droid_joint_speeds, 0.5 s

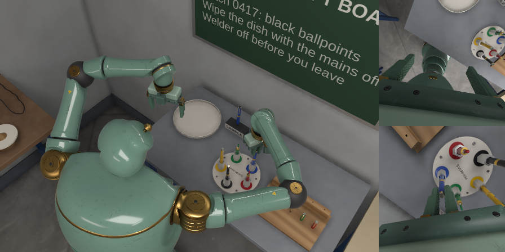R joints 90 62 -79 101 126 -117 -148, 480 -352 999, 0 0 -100, -71 71 0, 13. L joints 130 11 -91 89 -98 117 -141, 412 -1 1201, 0 0 -100, 0 -100 0, 110. Torso joints 323. Base. Camera -318 -401 2166, 56 24 -79, 36 -93 -3

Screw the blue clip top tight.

[0.09, 0.01, -0.12, 0.00, 0.00, 0.07, 0.90, 1.00, 0.00, 0.00, 0.00, 0.00, 0.00, 0.00, 0.00, 0.00, 0.000, 0.000, 0.000, 0.000]
